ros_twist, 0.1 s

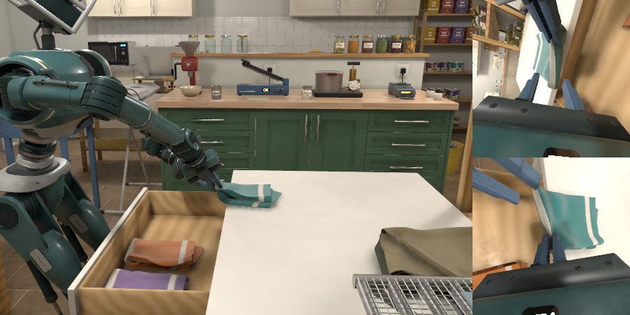R 541 -61 852, 42 43 -80, 87 7 49, 8. L 500 27 855, 87 -26 -42, -44 -3 -90, 47. Base. Camera 664 -1319 1312, -5 96 -28, 100 5 0

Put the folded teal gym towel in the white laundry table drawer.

right_twist: {linear: {x: 0.000, y: 0.000, z: 0.000}, angular: {x: 0.00, y: 0.00, z: 0.00}}
right_gripper: {position: 0.005}
left_twist: {linear: {x: -0.018, y: -0.006, z: 0.003}, angular: {x: 0.00, y: -0.09, z: 0.00}}
left_gripper: {position: 0.047}
cmd_vel: {linear: {x: 0.000, y: 0.000}, angular: {z: 0.00}}
